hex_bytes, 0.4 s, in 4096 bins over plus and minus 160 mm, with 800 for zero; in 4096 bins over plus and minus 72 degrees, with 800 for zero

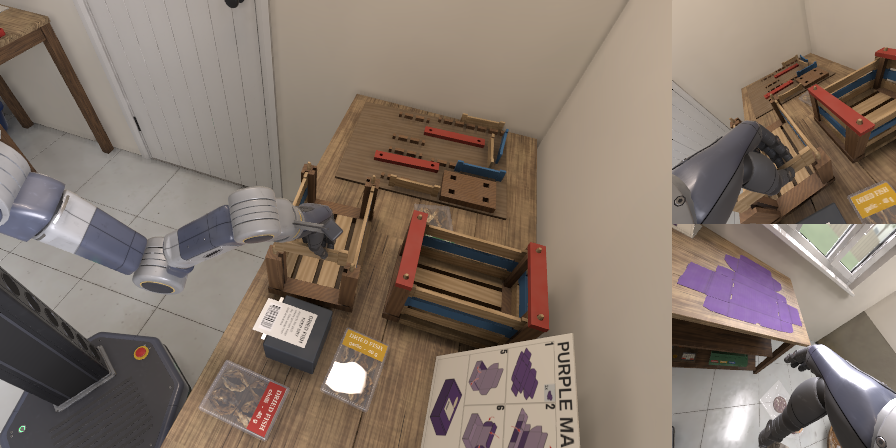R -621 632 -142, 0 100 0, 65 0 -76, 96, tips 15 -12 123, 21 106 124, 4 106 125, -13 107 122, -28 104 102. L 19 609 419, 25 96 -9, -36 1 -93, 3, tips 15 -37 124, 21 -56 126, 4 -54 125, -13 -51 122, -28 -51 110. Base. Camera 826, 5 78 62, 100 -6 0

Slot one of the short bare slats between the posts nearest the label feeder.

8008008008008008000008008008008008008008008008008008008008008008007D47DB92F8537F4824FFF8008008008008008008067F780E80580D7F8800800800800800800
